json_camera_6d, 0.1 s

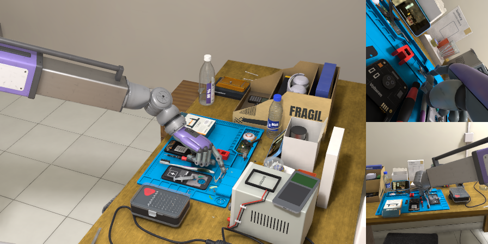R 51 138 1400, 6 96 25, 93 4 -38, 0, tips 33 78 94, 29 110 116, 5 29 75, -8 26 69, -19 28 64. Camera 881, 0 -84 -54
{"arm": {"position": [0.051, 0.138, 1.400], "rotation": [0.374, -0.259, 0.891, 0.926, 0.040, -0.377], "gripper": 0.000, "thumb": [0.033, 0.078, 0.094], "index": [0.029, 0.110, 0.116], "middle": [0.005, 0.029, 0.075], "ring": [-0.008, 0.026, 0.069], "little": [-0.019, 0.028, 0.064]}}

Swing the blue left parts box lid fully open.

{"arm": {"position": [0.053, 0.138, 1.399], "rotation": [0.374, -0.259, 0.891, 0.925, 0.040, -0.377], "gripper": 0.000, "thumb": [0.033, 0.078, 0.094], "index": [0.029, 0.110, 0.115], "middle": [0.005, 0.029, 0.074], "ring": [-0.008, 0.026, 0.068], "little": [-0.018, 0.029, 0.065]}}
